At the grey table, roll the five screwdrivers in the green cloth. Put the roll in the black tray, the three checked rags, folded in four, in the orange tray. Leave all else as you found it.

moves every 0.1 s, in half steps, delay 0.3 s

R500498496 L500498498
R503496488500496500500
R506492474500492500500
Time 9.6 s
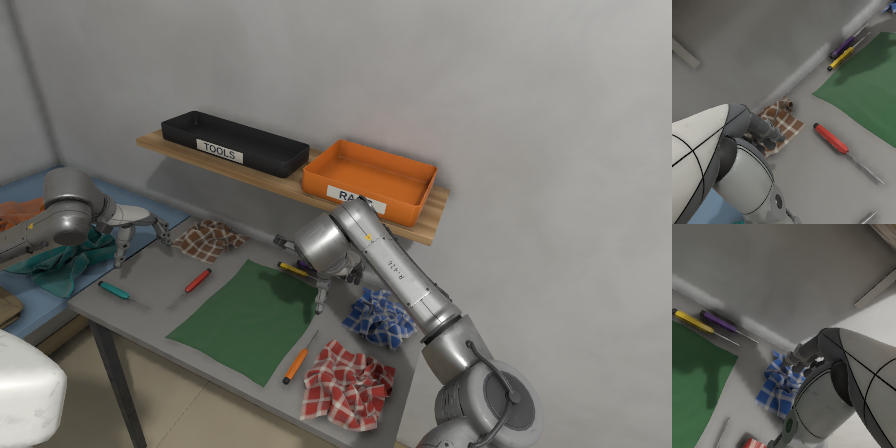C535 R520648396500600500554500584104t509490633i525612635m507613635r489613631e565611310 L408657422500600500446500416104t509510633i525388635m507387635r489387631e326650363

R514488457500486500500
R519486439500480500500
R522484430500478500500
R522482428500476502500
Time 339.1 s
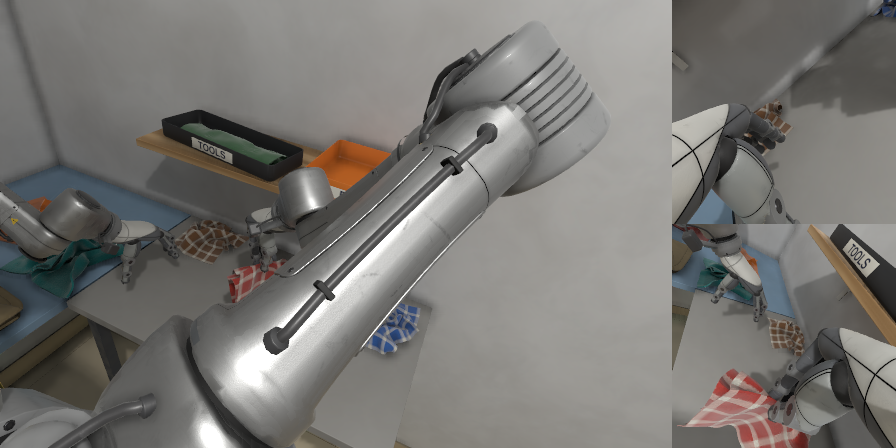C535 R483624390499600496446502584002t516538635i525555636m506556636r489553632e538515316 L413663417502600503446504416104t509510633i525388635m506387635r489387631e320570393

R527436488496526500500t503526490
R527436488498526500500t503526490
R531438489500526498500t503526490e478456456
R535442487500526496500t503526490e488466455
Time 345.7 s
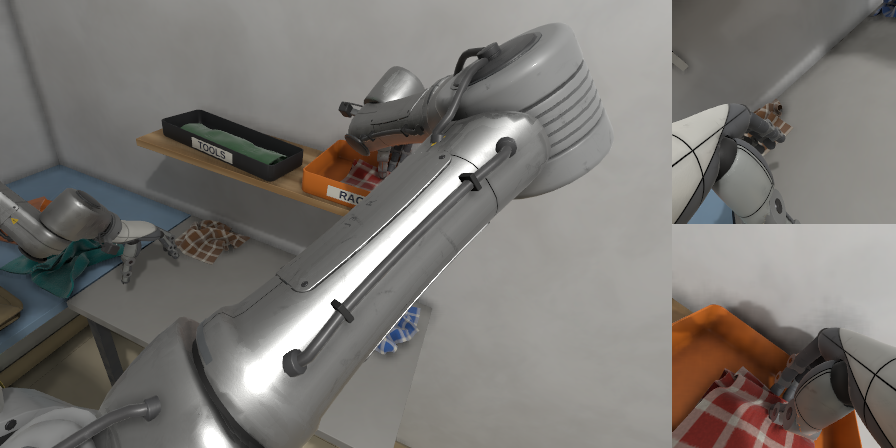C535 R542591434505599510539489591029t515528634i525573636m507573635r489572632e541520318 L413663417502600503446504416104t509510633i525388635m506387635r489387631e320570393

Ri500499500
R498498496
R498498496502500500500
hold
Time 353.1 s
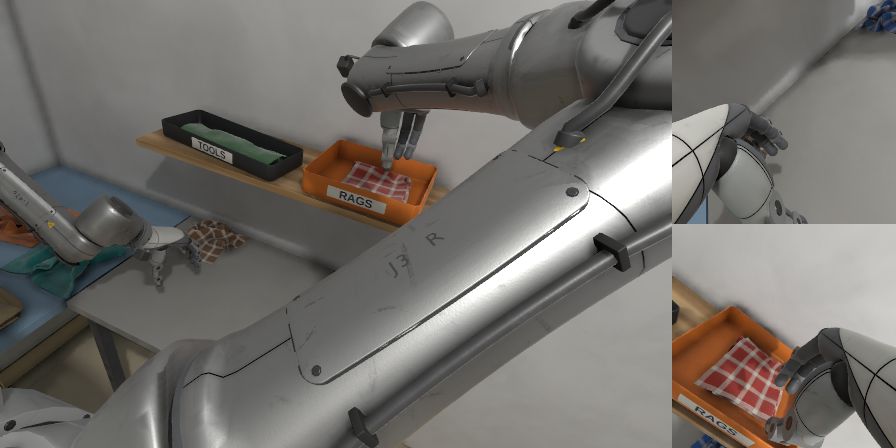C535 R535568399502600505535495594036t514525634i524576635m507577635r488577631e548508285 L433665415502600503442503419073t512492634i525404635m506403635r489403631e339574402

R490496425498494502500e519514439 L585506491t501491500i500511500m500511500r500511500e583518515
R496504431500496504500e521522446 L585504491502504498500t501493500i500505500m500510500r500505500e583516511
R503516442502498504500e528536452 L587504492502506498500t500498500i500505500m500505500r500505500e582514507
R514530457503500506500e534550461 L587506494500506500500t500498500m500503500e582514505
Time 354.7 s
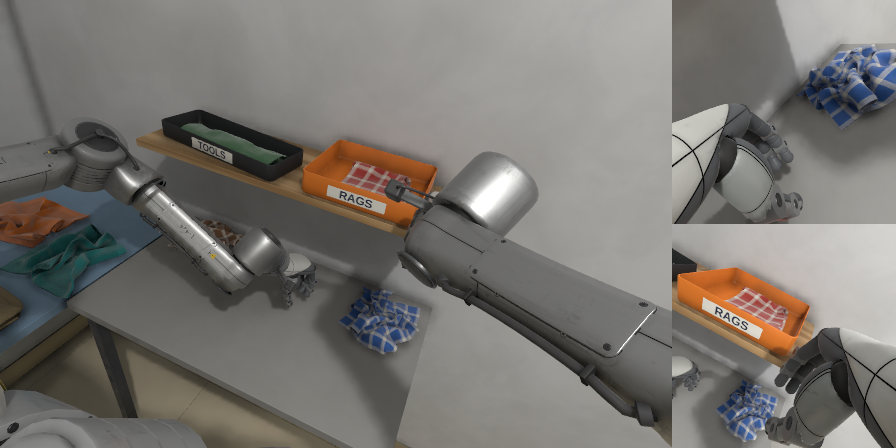C535 R546594363482596520537487592036t514525634i524576635m507577635r488577631e565537243 L508672411502600502437502423036t514475634i525423635m506424635r489422631e407586399

R523546472509502509500 L582508499e583528443
R523546472509502511500 L570508500502498498500
R523546472509504511500 L554508501
R522546474507504511500 L534508501
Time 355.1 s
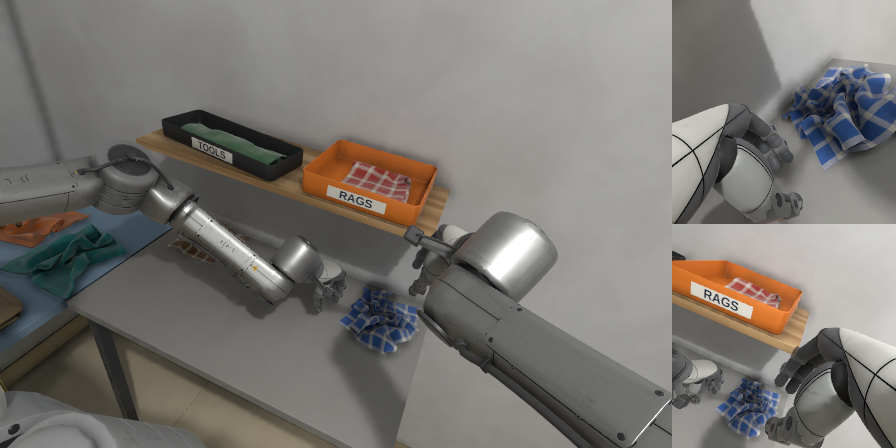C535 R551602359477594526539484591036t514525634i524576635m507577635r488577631e564543235 L524674411502600502438502422036t514475634i525423635m506424635r489422631e423590389

R520544476507504509500 L520508502
R518536479507502507500 L510508501
R512526483505502506500 L506506501
R505512488 L502502500
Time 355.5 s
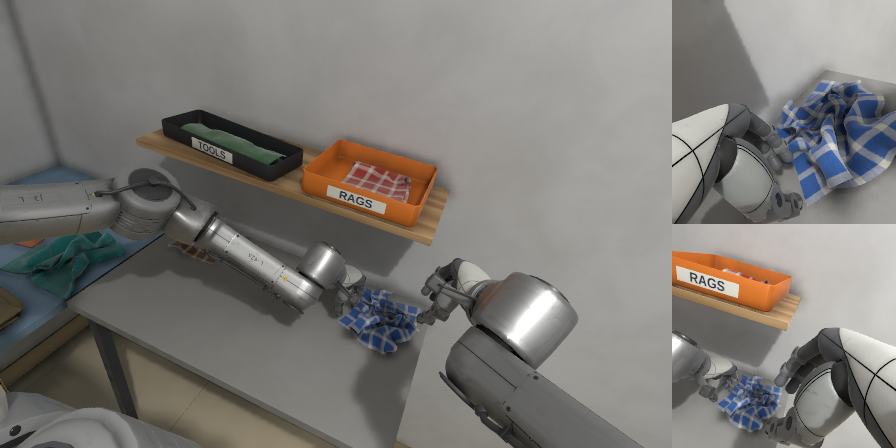C535 R556612354471590533543482588036t514525634i524576635m507577635r488577631e563547230 L533676411502600502438503421036t514475634i525423635m506424635r489422631e432594381

L498498500500500500500
hold
hold
hold
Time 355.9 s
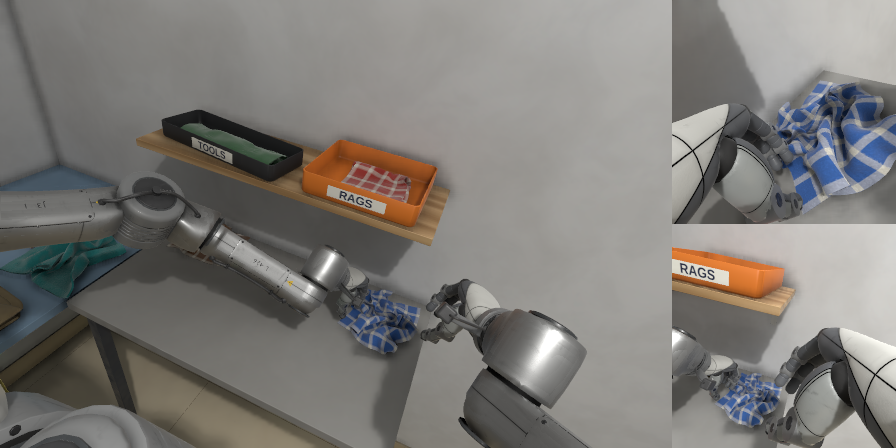C535 R558616351469588535544481588036t514525634i524576635m507577635r488577631e563548228 L535678412502600502439503421036t514475634i525423635m506424635r489422631e434596379

hold
R496496500 L496498498
R494496501 L494498499
hold
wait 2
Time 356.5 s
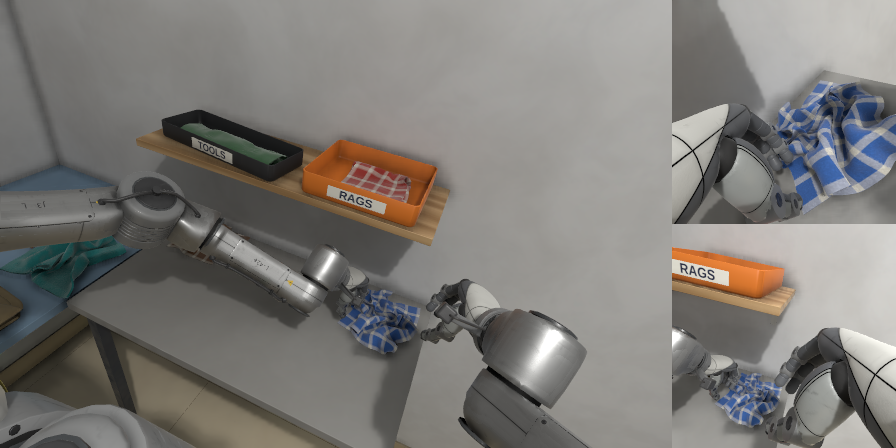C535 R557616352469588535544481588036t514525634i524576635m507577635r488577631e563548228 L535678411502600502438503421036t514475634i525423635m506424635r489422631e434596379

L496502498
L498508498
L498514498
L498518498
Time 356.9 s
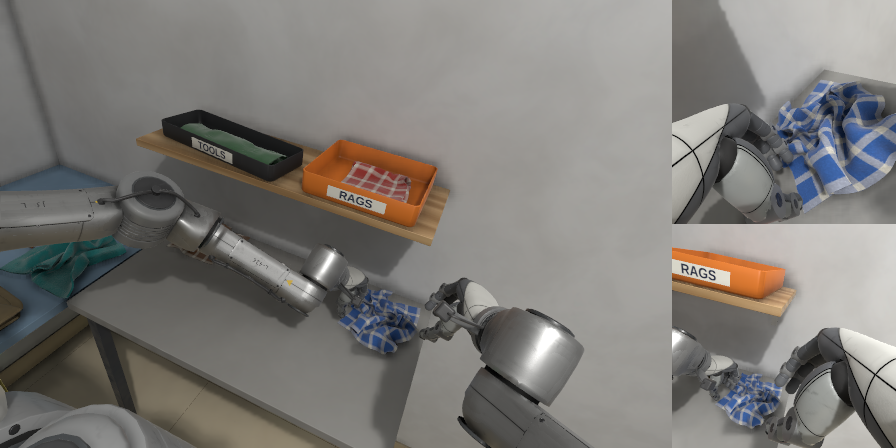C535 R557616352469588535544481588036t514525634i524576635m507577635r488577631e563548228 L534678412502600502439503421036t514475634i525423635m506424635r489422631e433596379

L496520498
L496518498
L498512498
L498508498
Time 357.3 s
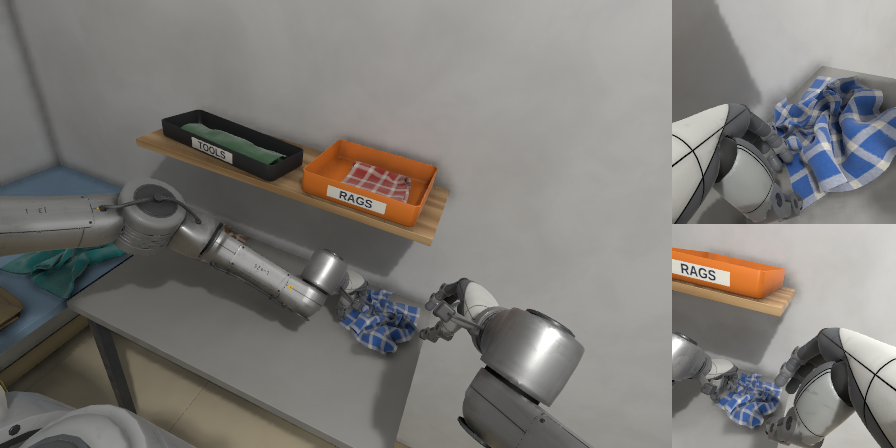C535 R557616352469588535544481588036t514525634i524576635m507577635r488577631e563548228 L535682412502600502438503421036t514475634i525423635m506424635r489422631e434599377

L496506498
L494506499
L496506500
L496504498
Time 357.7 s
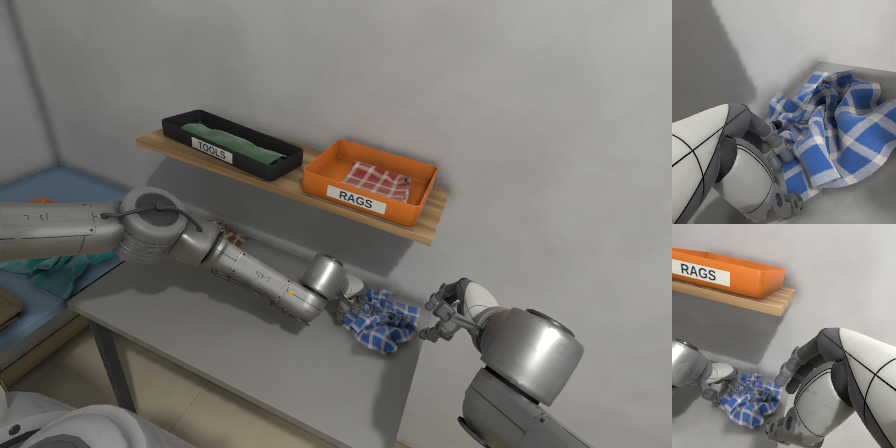C535 R557616352469588535544481588036t514525634i524576635m507577635r488577631e563548228 L535684412502600502438503421036t514475634i525423635m506424635r489422631e435602375

hold
Lt500500501
hold
hold
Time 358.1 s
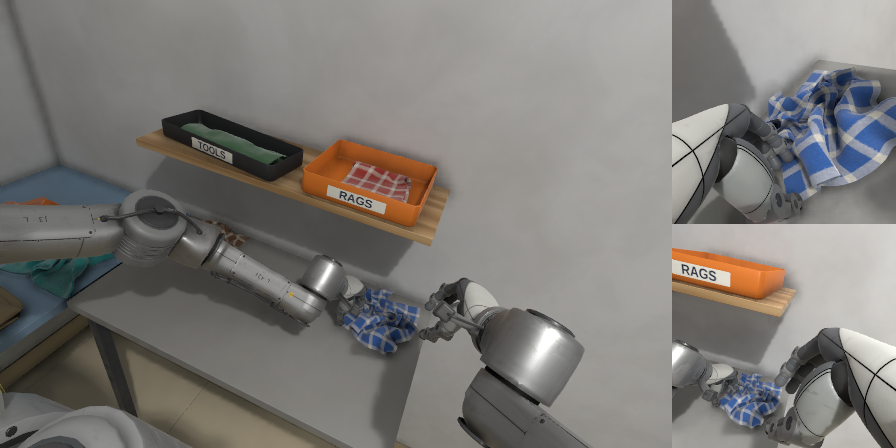C535 R557616352469588535544481588036t514525634i524576635m507577635r488577631e563547228 L535685412502600502438503421035t514475634i525423635m506424635r489422631e435602375

L494504495t500499500i500501500m500502500r500501500
L493506493502500498500t501496500i500505500m500505500r500505500
L493506493t501495500
L493504493i500505500m500505500r500505500
L493506493t501496500i500505500m500505500r500505500
L493506491t501496500i500505500m500505500
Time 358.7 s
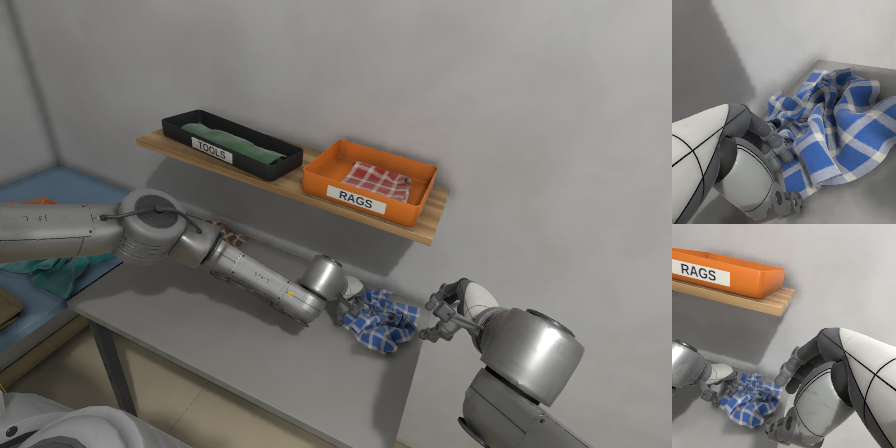C535 R557616352469588535544481588036t514525634i524576635m507577635r488577631e563547229 L534685411502600503438503421030t515472634i525426635m506427635r489425631e434602376

L493504491i500505500m500505500r500505500
L495504492t500497500i500505500m500505500r500505500
L495504492t500498501i500505500m500505500
L493504491t500498501i500505500m500505500r500505500
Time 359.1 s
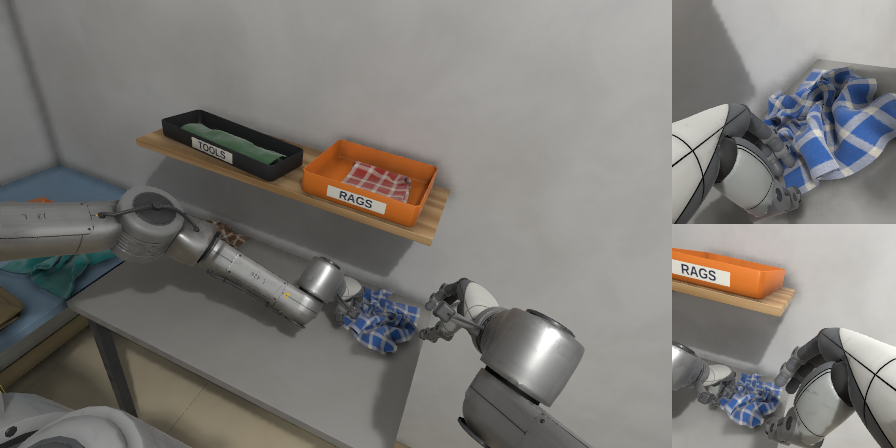C535 R557616352469588535544481588036t514525634i524576635m507577635r488577631e563547229 L533685410502600503438504421018t516467634i525432635m506433635r489431631e433602377

L493504491t500497501i500505500m500505500r500505500
L495504492t501497500i500506500m500505500r500505500
L495504492t501496500i500506500m500506500r500505500
L495504494t501496500i500506499m500506499r500505500
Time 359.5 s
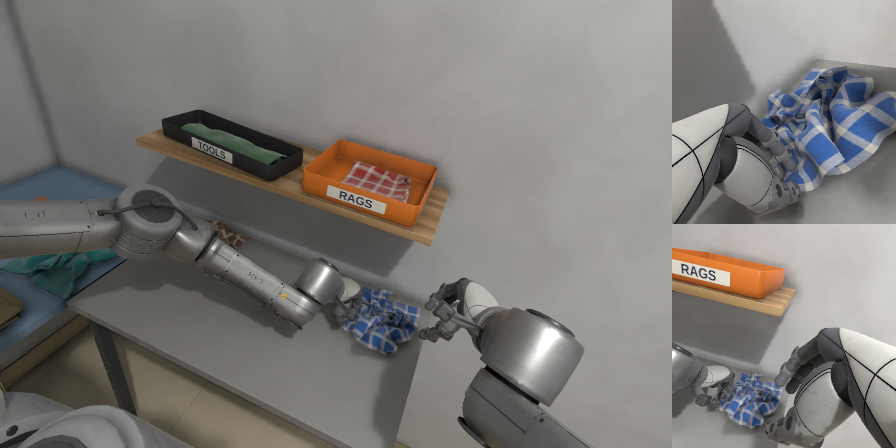C535 R557616352469588535544481588036t514525634i524576635m507577635r488577631e563547228 L532685409502600503438504421006t517462634i525439636m506440636r489438631e432601378

Li500506499m500505500r500505500
Lt501496500i500506499m500504500r500505500
L496502496t501495500r500505500
Lt501495500
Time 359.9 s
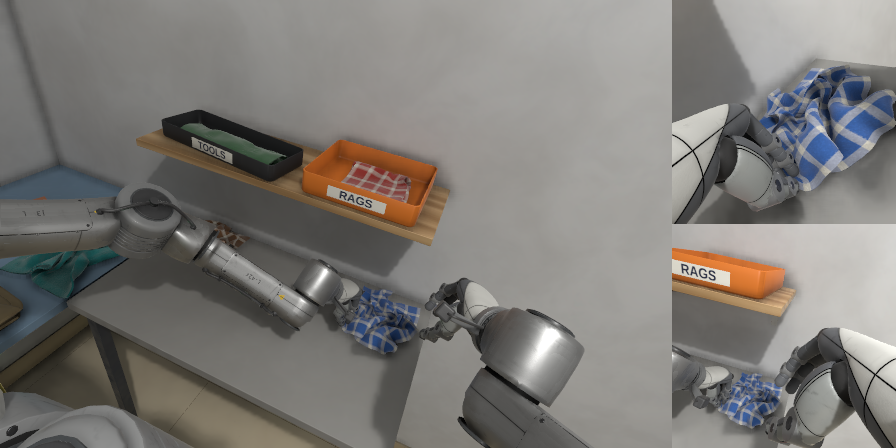C535 R557616352469588535544481588036t514525634i524576635m507577635r488577631e563547228 L532685408502600503438504421000t517458634i525444636m506446635r489443631e432601379

Lt501494500
Lt501494498m500502499
Lt502486495i498507498m500504498
Lt503478491i496512495m500507496
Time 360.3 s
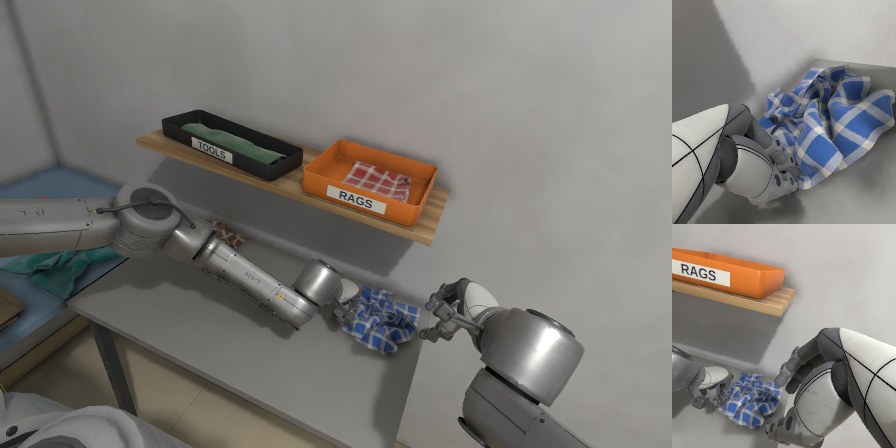C535 R557616352469588535544481588036t514525634i524576635m507577635r488577631e563547228 L532685408502600503438504421000t517456635i526447635m506448636r489449631e431601379

Lt503477490i496513494
Lt503477490
Lt503477490
Lt502478490i495511495
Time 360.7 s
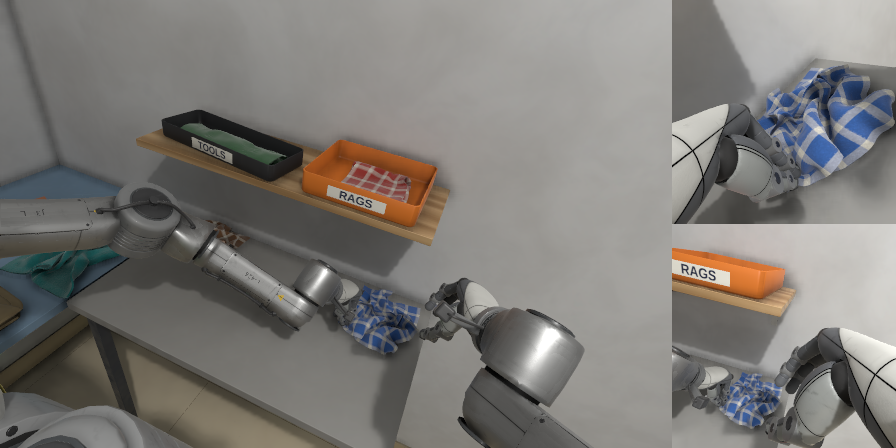C535 R557616352469588535544481588036t514525634i524576635m507577635r488577631e563547228 L532685408502600503438504421000t518454635i526448635m507450635r489449631e431601379

Lt502478491
Lt502479491
Lt502479491
Lt502478491i496514494
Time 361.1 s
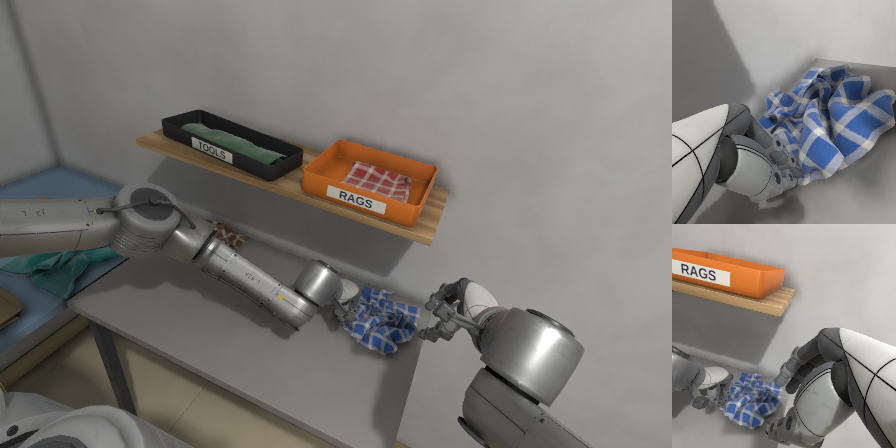C535 R557616352469588535544481588036t514525634i524576635m507577635r488577631e563547228 L532685408502600503438504421000t518453634i526446636m507450635r489449631e431601379

Lt502478491
L494496497500498500500t502478491
L492492497t502479491
L490484495500496500500t502479491e504484504
L490478495498496502500t502479491
L491474493t502479491
L491476491498498500500t502479491
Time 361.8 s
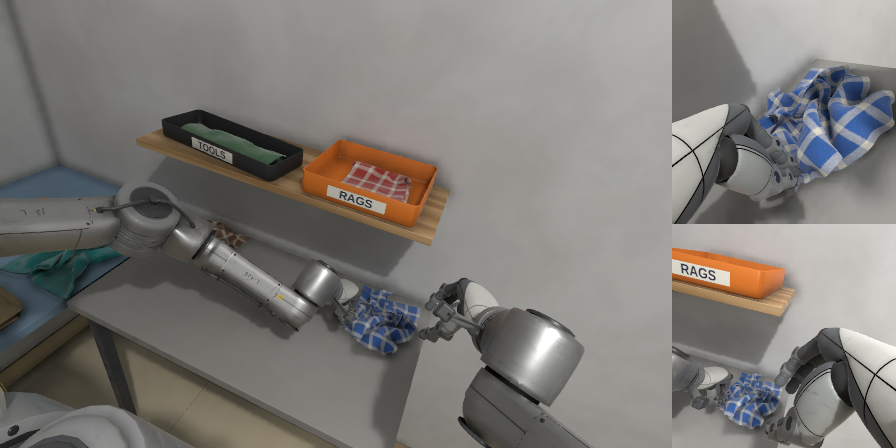C535 R557616352469588535544481588036t514525634i524576635m507577635r488577631e563547228 L531684408502600503439504421000t518452634i526446636m507450635r489449631e431600380

L489476493500496500500t502479491
L490478495500496502500t502479491
L492482495t500502500i499500499m499496500r500496500
L494488495498498500500i499499500m499495501
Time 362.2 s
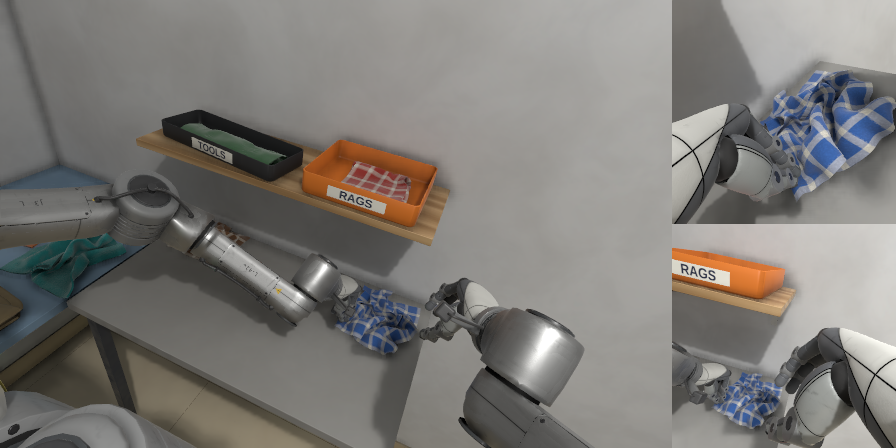C535 R557616352469588535544481588036t514525634i524576635m507577635r488577631e563547228 L530680407502600502441503419000t518452634i526446636m507450635r489449631e429596383

Lt500502500i499499500
Lt500498499i499502499
L496496500m500499500
Lt501497499
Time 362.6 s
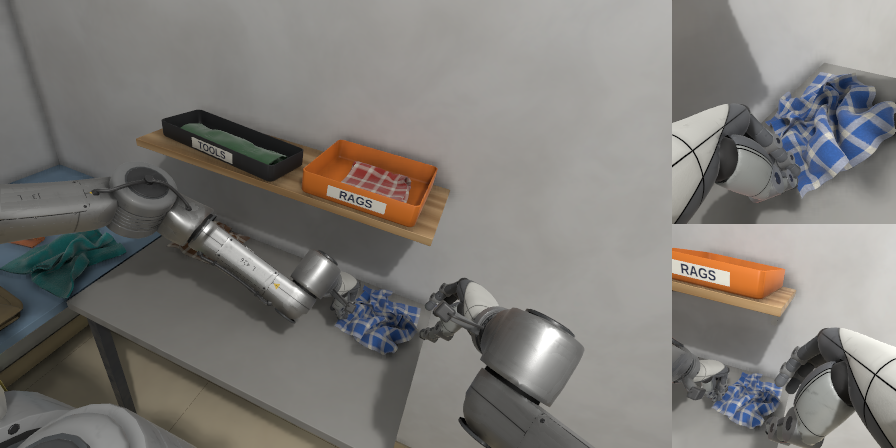C535 R557616352469588535544481588036t514525634i524576635m507577635r488577631e563547228 L529677406501600501443502418000t518454634i526443636m506447635r489446631e429594384

Lt501497499i499503499m500501500
Lt500498499i500502499m500499500r500499500
L500498500t499506500i501494501m500492501r499491501
L502500502t497519501i502484502m500483501r499481501
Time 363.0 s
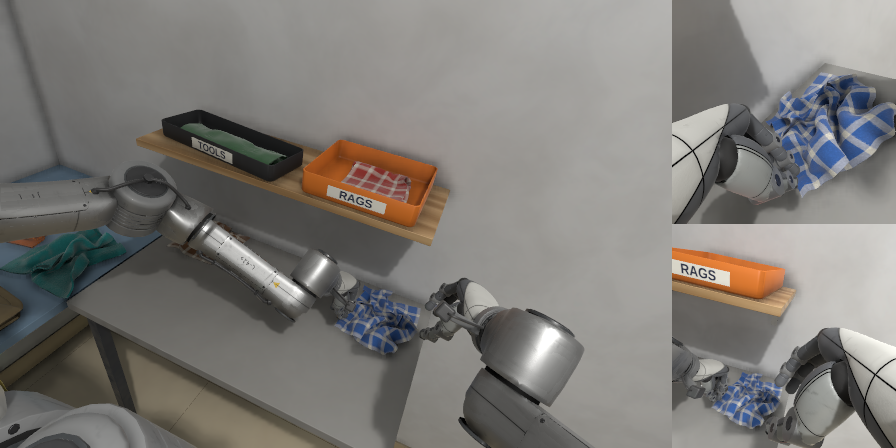C535 R557616352469588535544481588036t514525634i524576635m507577635r488577631e563547228 L529677406501600501443502418000t518454634i526443636m506446635r489445631e429594384

L502500504502502500500t496524500i500478500m500481500r500477500
L503500506502504500500i500482499m500484499r500485499
L503500506i498490498m500490499r500492499
L503500506500502500500i499497499m500495500
L504500504500502500500i499500500
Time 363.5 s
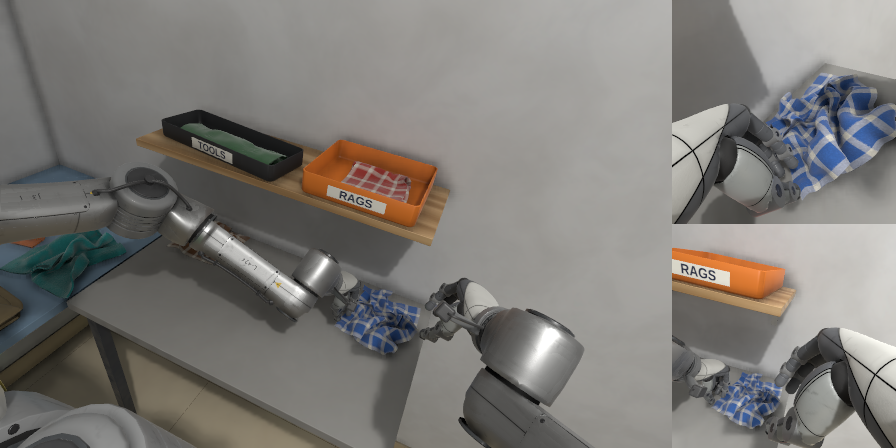C535 R557616352469588535544481588036t514525634i524576635m507577635r488577631e563547228 L530677407501600502442502419030t515473634i527426637m506428635r488424632e430594383

L505500506500504498500
L505500506
L503500508502502498500
L503500506502502500500
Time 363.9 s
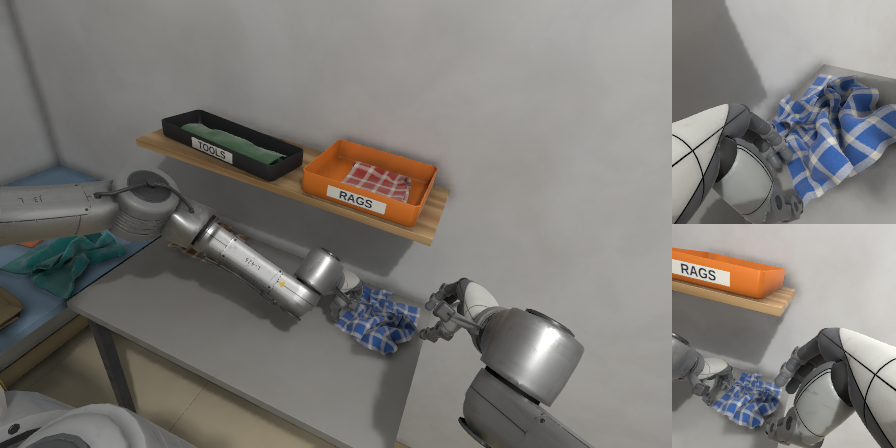C535 R557616352469588535544481588036t514525634i524576635m507577635r488577631e563547228 L531678408501600502441502420042t514479634i525420635m506421635r488420631e431595382

L503500506
L503500506500504500500
L503500506
L502500504
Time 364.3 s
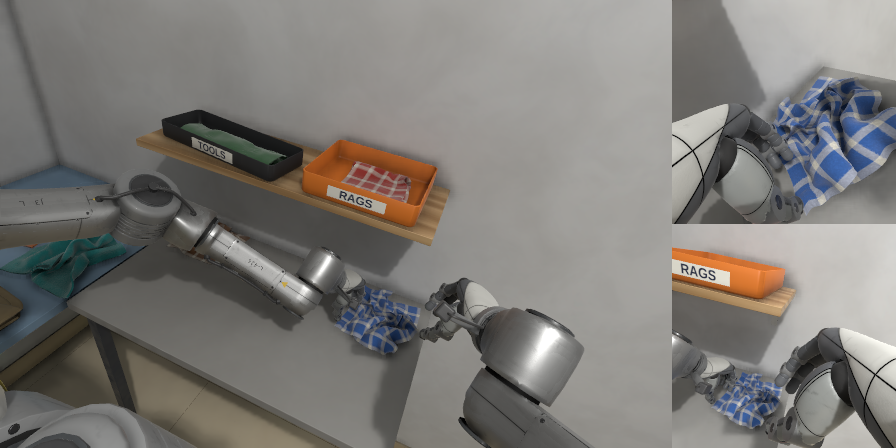C535 R557616352469588535544481588036t514525634i524576635m507577635r488577631e563547228 L533678410501600502439503421042t514479634i525420636m506421635r488420631e432596380

L500498502
L498498500
hold
hold
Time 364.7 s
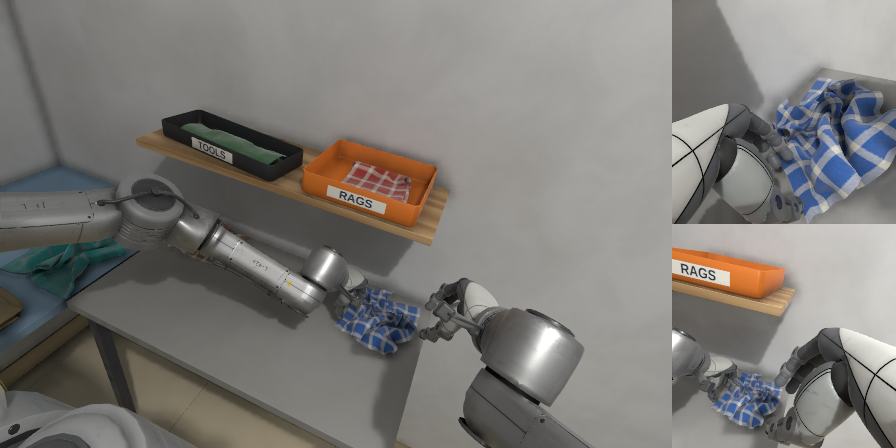C535 R557616352469588535544481588036t514525634i524576635m507577635r488577631e563547228 L534679412501600502438502422042t514479634i525420636m506421635r488420631e433597379

L496502498500502498500
L498506498
L498512500498500498500
L498514498
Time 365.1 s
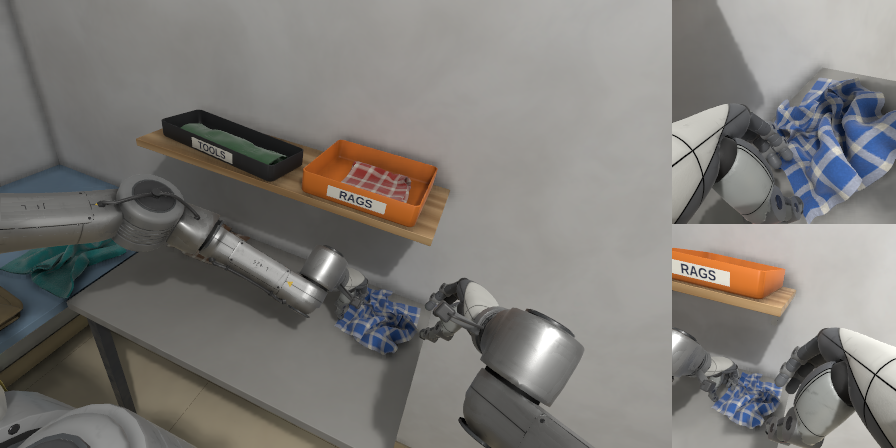C535 R557616352469588535544481588036t514525634i524576635m507577635r488577631e563547228 L534679412502600502437503422042t514479634i525420636m506421635r488420631e433597379

L496516498498500498500
L496516498498500498500
L496514500498500498500
L498510498498500498500
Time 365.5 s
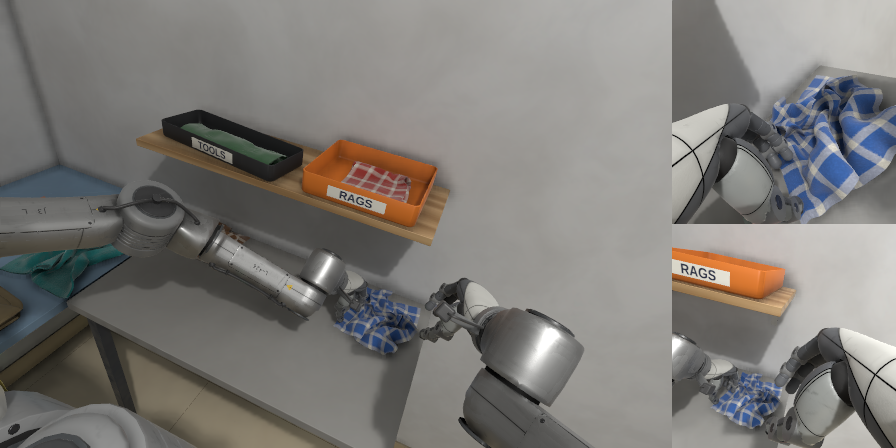C535 R557616352469588535544481588036t514525634i524576635m507577635r488577631e563547228 L535682412503600501437503422042t514479634i525420636m506421635r488420631e434600377

L498506498
L496504498
L496504498
L496506498t500499501
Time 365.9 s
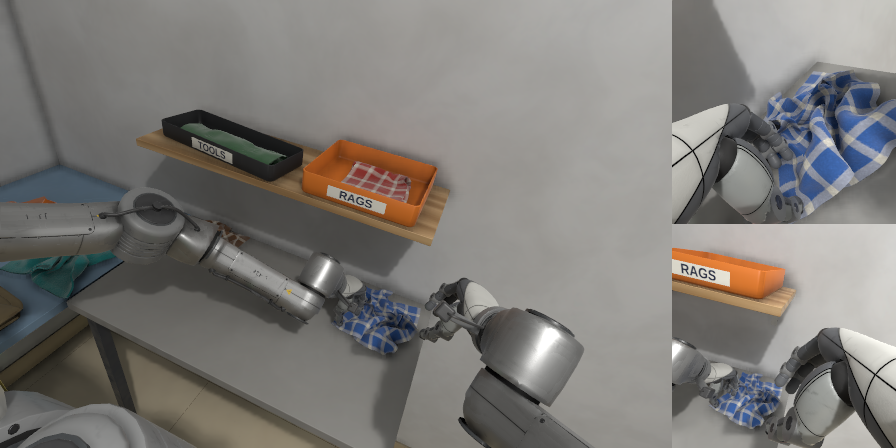C535 R557616352469588535544481588036t514525634i524576635m507577635r488577631e563547228 L535685412504600500437502422042t514479634i525421636m506421635r488420631e434602376

hold
hold
Lt500497500i500504500m500503500r500503500
L494506495t501495500i500506500m500505500r500505500
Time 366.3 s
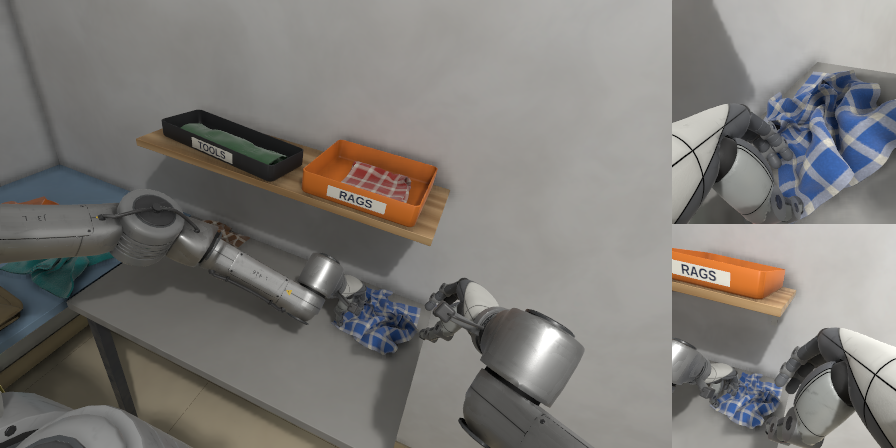C535 R557616352469588535544481588036t514525634i524576635m507577635r488577631e563547229 L535685412504600500437502422042t514478634i525420636m506421635r488420631e434603376

L493506493e502498500
L493506493t501495500i500506500m500505500r500505500e502500500
L493506493t501495500i500506500m500505500r500505500
L493506493t501495500i500506500m500505500r500505500
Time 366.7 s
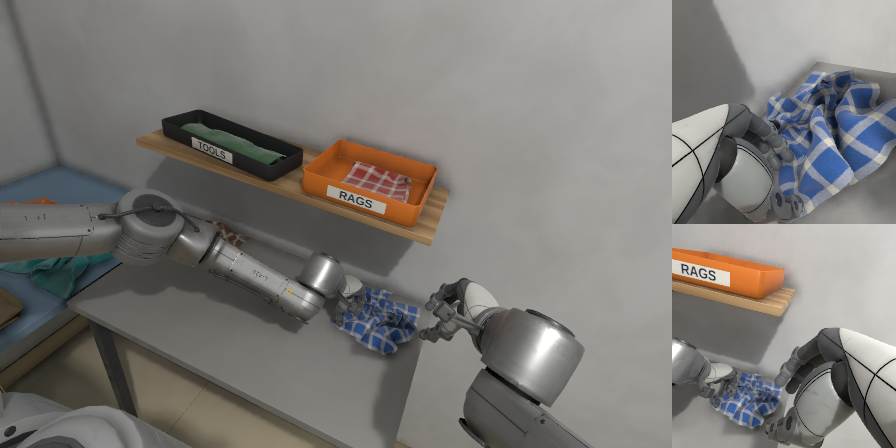C535 R557616352469588535544481588036t514525634i524576635m507577635r488577631e563547229 L534685411504600500437502422035t514476634i525425636m506425635r488424631e434602377

L493506491t501495500i500506500m500505500r500505500
L493506491t501495500i500506500m500505500r500505500
L493506491t501496500i500506500m500505500r500505500
L493506491t501496500i500507499m500505500r500505500
